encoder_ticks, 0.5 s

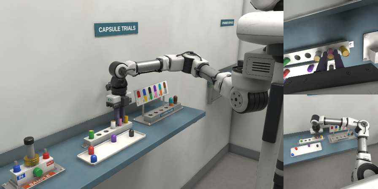R joints 29 102 -89 101 -78 88 -109, 712 193 48, 0 1 -100, 1 -100 -1, 20. Torso joints 618. Base. Camera -37 940 484, 61 -74 -29, -77 -64 0
2379,3205,1035,3194,1160,3050,804,20,618,0,0,2048

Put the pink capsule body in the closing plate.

2383,3224,1058,3187,1182,3071,799,16,618,0,0,2048
